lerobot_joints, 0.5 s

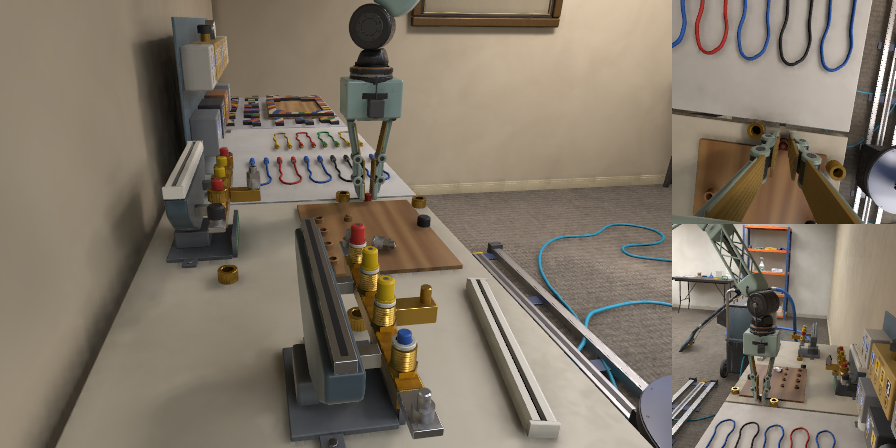R joints 22 62 80 0 39 68, 884 -345 32, 0 0 -100, -100 0 0, 16. Torso joints 191. Base. Camera 1117 659 379, -15 -91 -39, -99 16 1
{"j1.pos": 22.0, "j2.pos": 61.5, "j3.pos": 79.9, "j4.pos": -0.1, "j5.pos": 38.6, "j6.pos": 68.1, "grip.pos": 9, "t1.pos": 191.1, "forward.pos": 0.0, "left.pos": 0.0, "turn_left.pos": 0.0}

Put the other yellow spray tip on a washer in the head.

{"j1.pos": 20.5, "j2.pos": 57.4, "j3.pos": 81.1, "j4.pos": -0.2, "j5.pos": 41.5, "j6.pos": 65.6, "grip.pos": 7, "t1.pos": 191.2, "forward.pos": 0.0, "left.pos": -0.2, "turn_left.pos": 0.0}
